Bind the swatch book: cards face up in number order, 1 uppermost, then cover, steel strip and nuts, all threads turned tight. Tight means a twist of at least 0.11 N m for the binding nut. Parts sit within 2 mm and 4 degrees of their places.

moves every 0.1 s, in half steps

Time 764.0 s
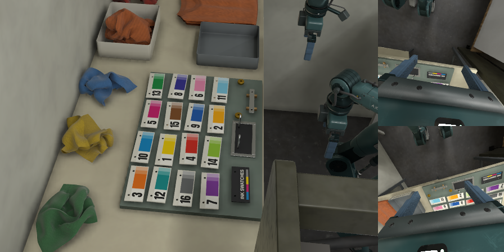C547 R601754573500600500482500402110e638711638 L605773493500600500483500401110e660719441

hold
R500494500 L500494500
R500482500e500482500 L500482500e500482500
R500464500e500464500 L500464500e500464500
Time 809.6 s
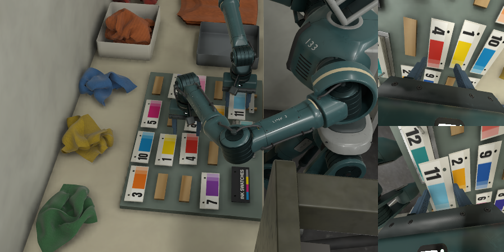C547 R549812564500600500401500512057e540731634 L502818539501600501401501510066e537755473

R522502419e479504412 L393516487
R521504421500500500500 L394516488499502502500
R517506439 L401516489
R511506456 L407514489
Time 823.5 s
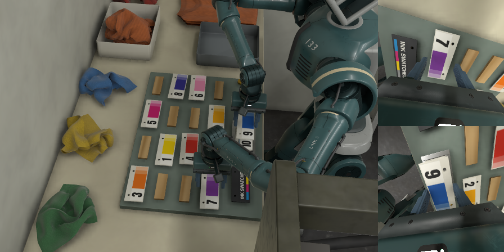C547 R555814545500600500401500512057e537732613 L523823489500600501400500506066e568750432

hold
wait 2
R498502499
R498506499
R500510500
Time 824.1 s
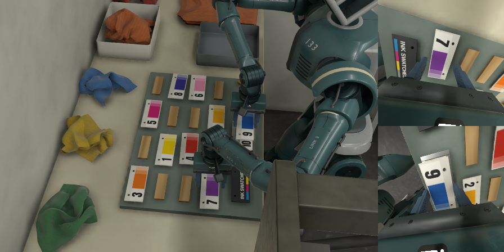C547 R555815545500600500401500512057e537733613 L524823489500600501400500506066e568750432

R502512501
R502516501
R500500500
hold
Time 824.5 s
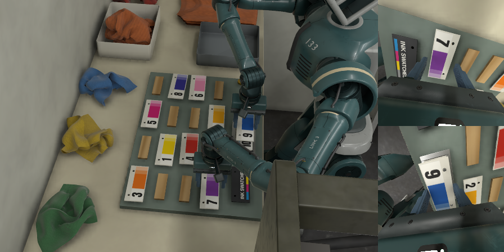C547 R555816545500600500401500512057e537734613 L524823490500600501400500506066e568750432

hold
hold
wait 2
R503500499
R503502499
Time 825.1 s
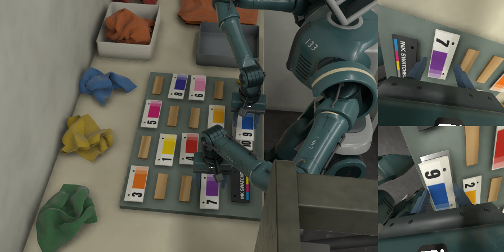C547 R555815544500600500401500512057e537733613 L524823490500600501400500506066e568750432

R499504502
R496504503
R498502499
R502500496
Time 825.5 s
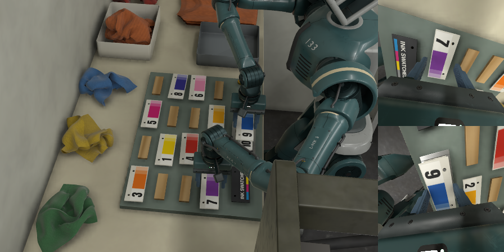C547 R555816545500600500401500512057e537733613 L524823490500600501400500506066e568750432

R503502499
R501502503
R497502501
R496502498
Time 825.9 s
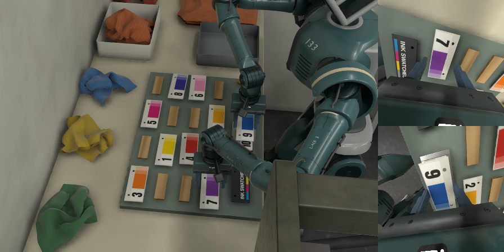C547 R555816545500600500401500512057e537734613 L524823489500600501400500506066e568750432

R499504497
R500504500
hold
R502502501
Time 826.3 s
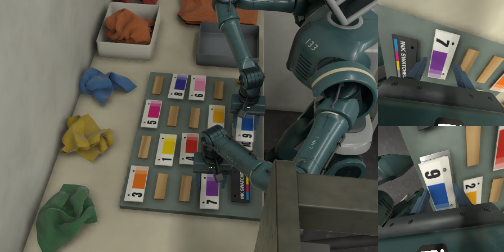C547 R555817544500600500401500512057e537734613 L524823489500600501400500506066e568750432

hold
R500500500
R500502500
R500506500
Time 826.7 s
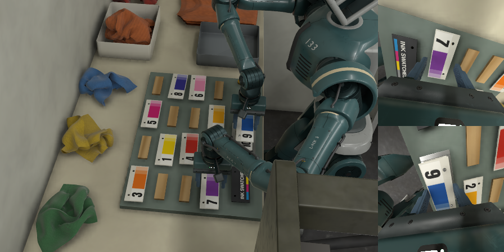C547 R555817545500600500401500512057e537734613 L524823489500600501400500506066e568750432

R500510500
R501506498
R503504499
R499502502
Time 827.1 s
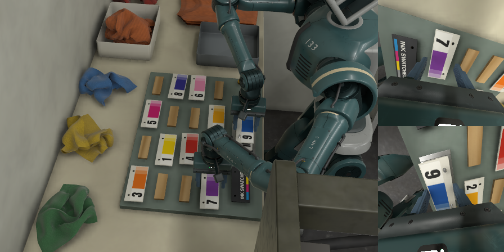C547 R555818544500600500401500512057e537735612 L524823489500600501400500506066e568750432

R496502503
R498502499
R502502496
R502502501
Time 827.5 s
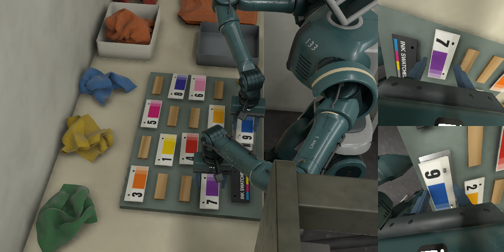C547 R555819544500600500401500512057e537735612 L524823490500600501400500506066e568750432

R501502503
R497502501
R496504498
R498504499
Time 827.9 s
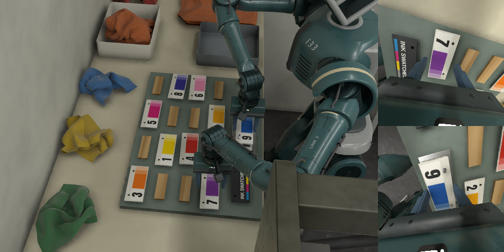C547 R555819544500600500401500512057e537736613 L524823490500600501400500506066e568750432

R500504500
hold
hold
R500524500
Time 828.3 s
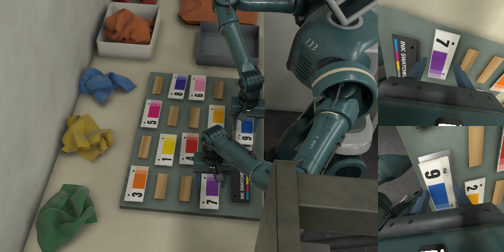C547 R555820544500600500401500512057e537736612 L524823489500600501400500506066e568750432

R500544500
R500536500
R500514500500500500510
R500504500500500500508
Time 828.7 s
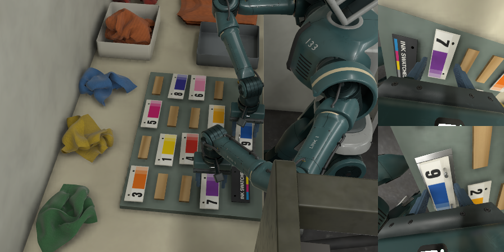C547 R555826544500600501401500512066e537740611 L524823490500600501400500506066e568750432

hold
hold
R500496500
R500480500
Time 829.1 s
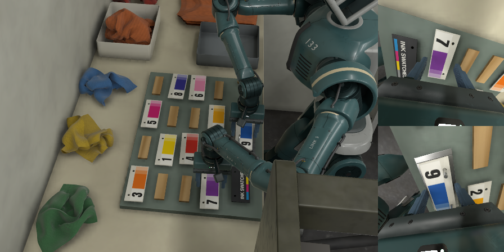C547 R555826544500600501401500512065e537740611 L524823490500600501400500506066e568750432

R498462504
R486442515
R473434531
R455456554
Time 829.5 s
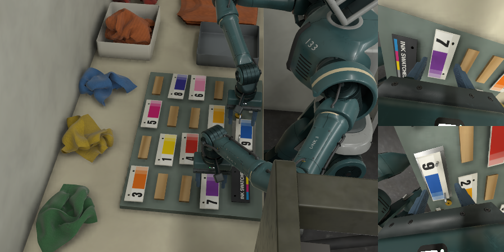C547 R551814549500600500401500512065e537733617 L524823489500600501400500506066e568750432

R442484572500502500500
R434502579
R431508580500502500500
R432512578
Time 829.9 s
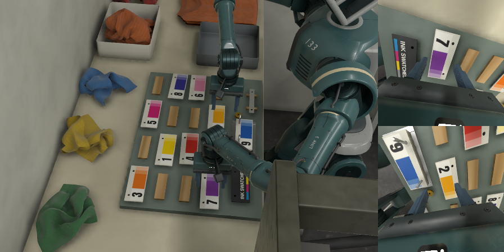C547 R536814566500600500401500513065e540731634 L524823489500600501400500506066e568750432

R432516578500502500500e523500561
R434518579e524502555
R432516578e522504549
R432516578500502500500
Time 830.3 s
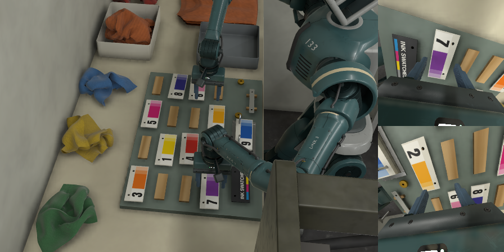C547 R521817583500600500401500514065e546732647 L523823489500600501400500506066e568750432

R432518578
R434520579
R432516578499502502500
R433514576
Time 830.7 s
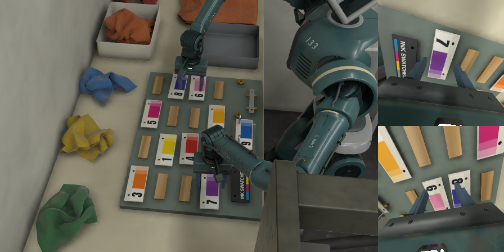C547 R507821600500600500401500516065e550734654 L524823489500600501400500506066e567749432

R438514572
R452512556
R468508538
R485504517
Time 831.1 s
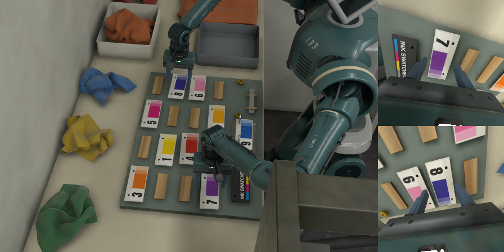C547 R498824611500600500401500516065e551737656 L524823490500600501400500506066e567749432

hold
R500500500
hold
R500502500
R496514500
R494528499
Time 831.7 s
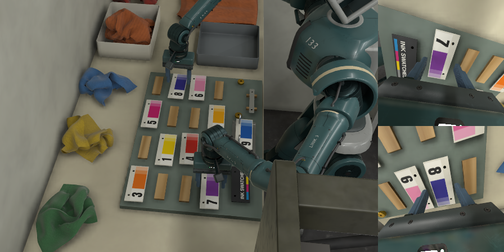C547 R497825611500600500401500516065e551738655 L524823489500600501400500506066e567749432

R496532500
R499530502
R500518500
R500508500
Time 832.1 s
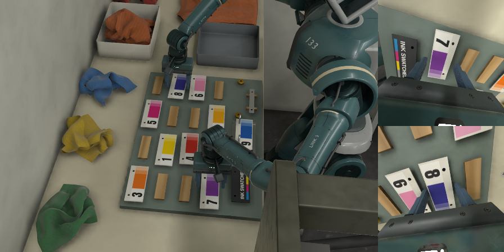C547 R497831611500600500401500516065e550741654 L524823490500600501400500506066e567749432

hold
hold
R500500500500500500487
hold
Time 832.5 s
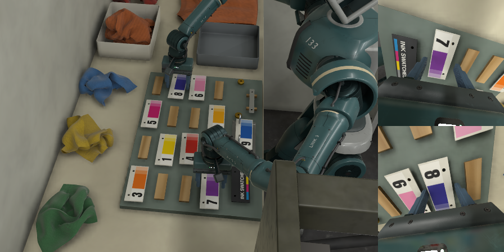C547 R497831611500600500401500516062e550741654 L524823489500600501400500506066e567749432

hold
hold
R501498498
R504482496
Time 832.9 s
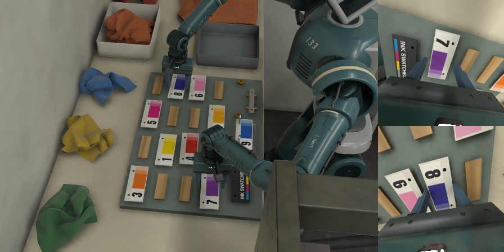C547 R497831611500600500401500516057e550741654 L524823490500600501400500506066e567749432

R511464487
R532458462
R556462436500498500500
R570468423
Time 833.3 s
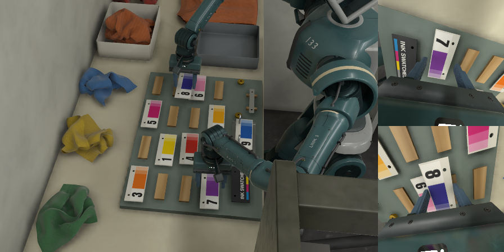C547 R505822601499600500401499515057e550737655 L524823489500600501400500506066e567749432

R571472419501498498500
R570472417e484478474
R570472417500498500500e479478465
R572472418500496500500e479482461
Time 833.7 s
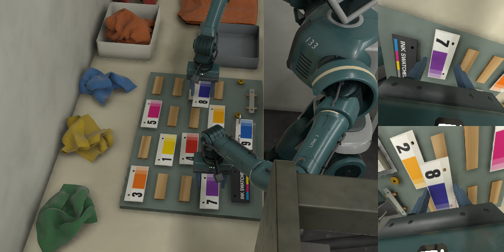C547 R521816583499600501401499513057e547732650 L524823489500600501400500506066e567749432

R572476418e477488453
R572480418499498497500
R570482417
R572494418
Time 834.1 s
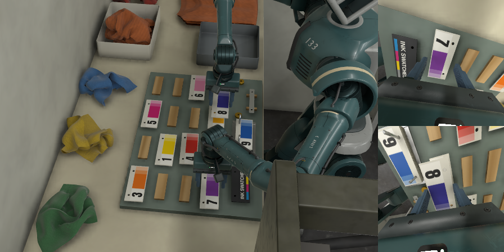C547 R536812566500600500401500512057e542730638 L524823490500600501400500506066e568749432

R570500417500500500500
R570502417
R566504421
R553506439
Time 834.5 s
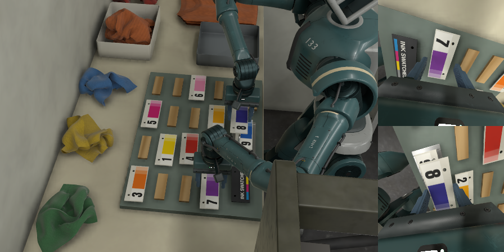C547 R551813548500600500401500512057e537732620 L524823489500600501400500506066e568749432

R536508460
R517508479500500500500
R504506493
R500504500
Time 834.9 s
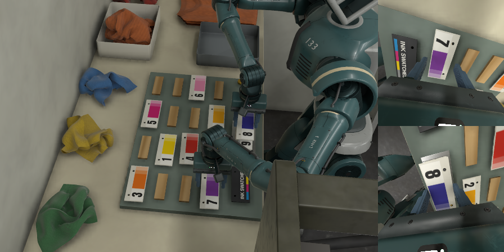C547 R555814544500600500401500512057e537734614 L524823490500600501400500506066e568749432

R499502502
hold
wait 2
R500502500500498500500
R500504500
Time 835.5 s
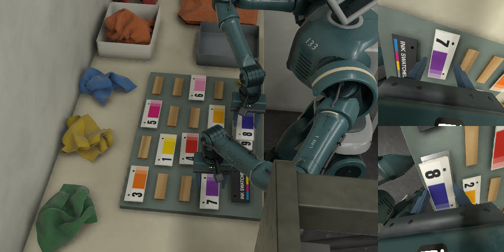C547 R555814544500600500401500512057e537734614 L524823489500600501400500506066e568749432

R502508501
R502512501
R500514500
R500514500
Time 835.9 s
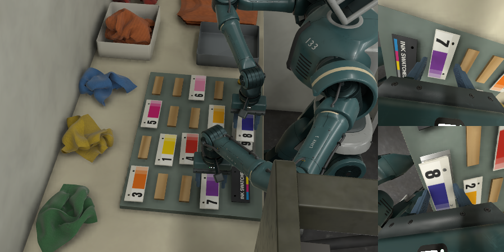C547 R555817544500600500401500511057e537736614 L524823489500600501400500506066e568749432

R498510499
R497506501
R497504501
R500502500
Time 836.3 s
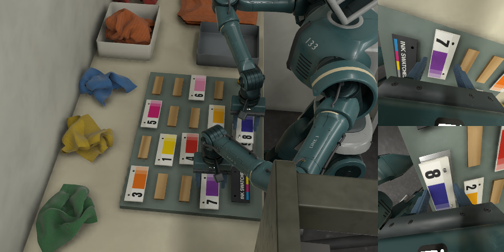C547 R555818544500600500401500511057e537737613 L524823489500600501400500506066e568749432

R503502499
R501502503
hold
R498500499
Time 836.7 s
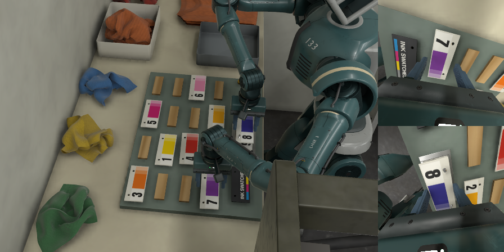C547 R555818545500600500401500511057e537737614 L524823489500600501400500506066e568749432

R499500497
R503502499
hold
R499504502
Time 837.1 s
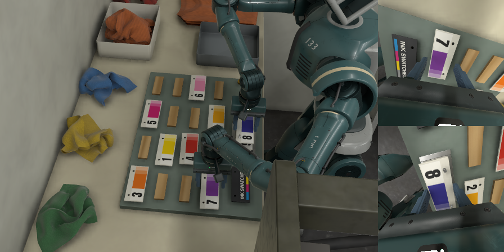C547 R555819544499600500401499511057e537737613 L524823490500600501400500506066e568749432

R497504501
hold
hold
R500524500 L499514497
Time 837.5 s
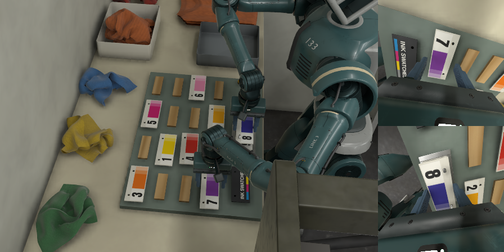C547 R555819545500600500401500511057e537737613 L524823489500600501400500506066e568749432

R500542500 L499528497
R500534500 L498534499
R500514500 L498528499
L500518500
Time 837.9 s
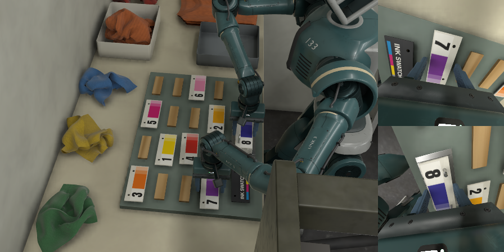C547 R555825545500600500401500511057e537741612 L523829489500600500400500506066e567752433

L500508500
L500504500
hold
R500504500500500500510 L500500500500500500486
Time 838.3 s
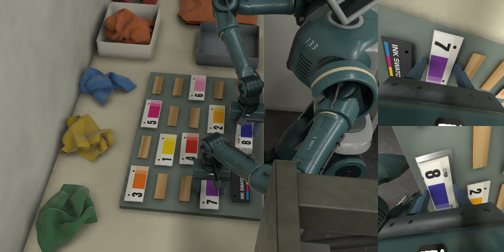C547 R555825545500600500401500511057e537741612 L523831489500600500400500506066e567752433

R500504500500500500509
hold
hold
hold
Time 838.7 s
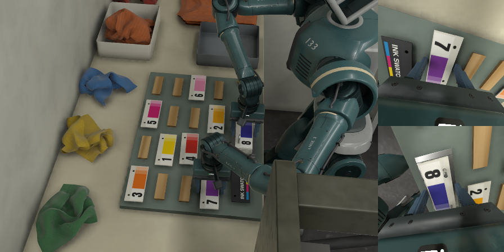C547 R555826545500600500401500511066e537741612 L523830489500600500400500506066e567752433

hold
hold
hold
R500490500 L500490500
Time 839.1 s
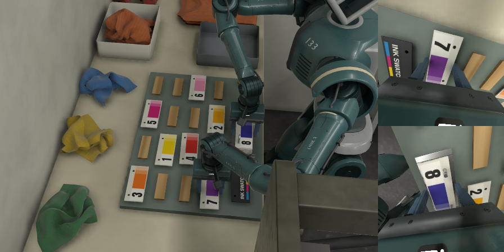C547 R555826545500600500401500511066e537741612 L523830489500600500400500506057e567752433

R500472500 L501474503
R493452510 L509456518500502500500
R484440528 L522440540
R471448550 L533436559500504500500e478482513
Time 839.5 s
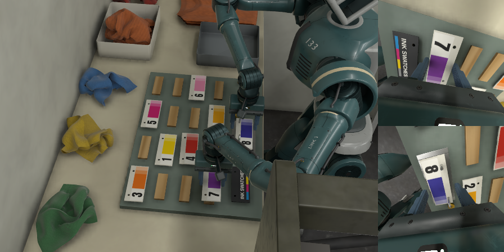C547 R553817547499600500401499511066e537736617 L526822493500600501400500507057e567750433

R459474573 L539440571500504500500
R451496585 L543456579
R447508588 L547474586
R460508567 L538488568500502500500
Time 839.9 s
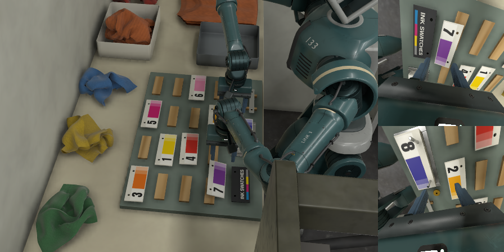C547 R543814564499600500401499511066e541732635 L535812510500600500400500509052e558749439

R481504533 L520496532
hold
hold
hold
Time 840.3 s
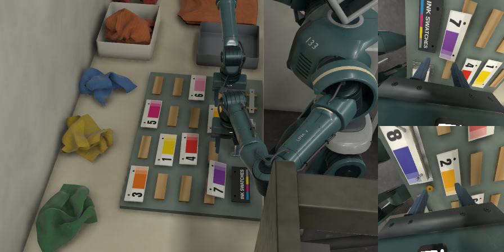C547 R540814568499600500401499511066e542732639 L537811514499600500400499509052e556750442

hold
R491504513 L493508487500500500514
R483506530 L485520472
R471512550 L475532456
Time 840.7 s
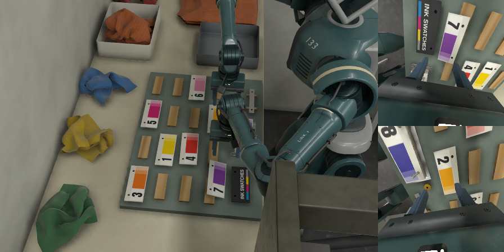C547 R539815572499600500401499511066e543732642 L536813511499600500400499509066e558750440

R460516567 L468538448
R453518577498500499500 L472534453
R451518581 L480522468498500499500
R453520582 L490512484
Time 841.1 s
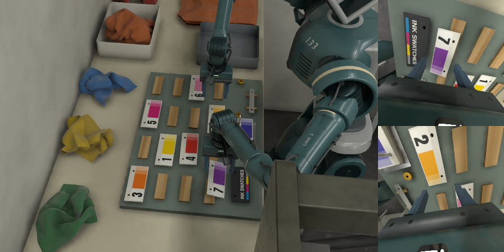C547 R529819587500600500401500511066e550733654 L530820502500600500400500509066e563751436

R453520582
R452518579e526502533
R455516572e520500523
R466512555500498500500
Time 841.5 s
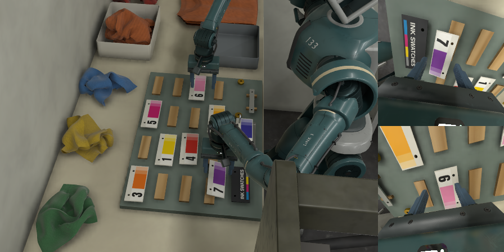C547 R519823604500600500401500511066e555734662 L530821501500600500400500509066e563751436

R478508536
R489504517
hold
R500500500
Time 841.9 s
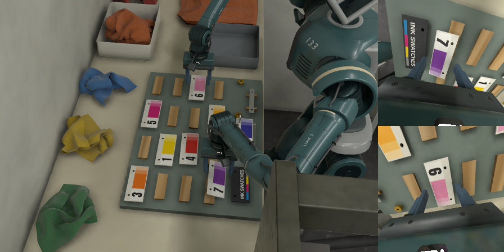C547 R516824609500600500401500510066e557734663 L530821501500600500400500509066e563751436

hold
hold
hold
L498500499
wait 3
L500506500502500505500
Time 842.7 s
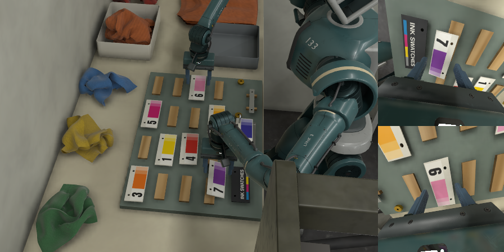C547 R516824609500600500401500510066e557734663 L529821501500600500400500509066e563751436

L500514500502500510500
L502522501502502514500
L502526501503502517500
L500526500
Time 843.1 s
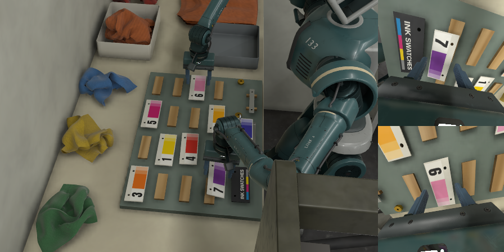C547 R516824609500600500401500510066e557734663 L529825501490600501401490510066e565753435

L500524500
hold
L500504500
hold
hold
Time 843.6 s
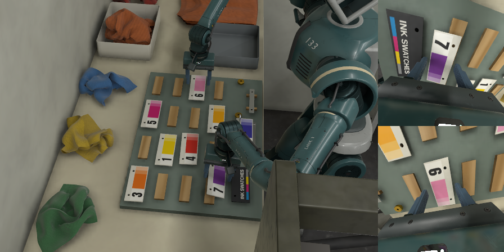C547 R516824609500600500401500510066e557734663 L529828501489599501401489510066e565754435

L500504500
L498508499
L500512500
L500512500
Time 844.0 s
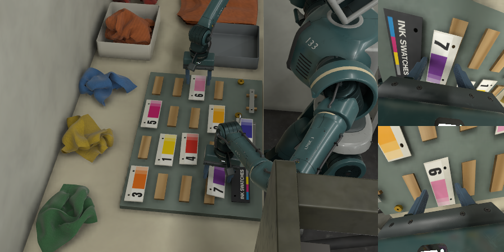C547 R516824609500600500401500510066e557734663 L529829501489599501401489510066e565755435

L498512499499500502500
L498510499
L500506500
L500504500
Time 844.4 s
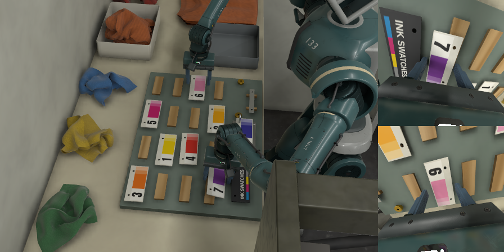C547 R516824609500600500401500510066e557734663 L529831501488599501401488510066e565755435

L500500500
hold
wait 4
L500500500500500500485
hold
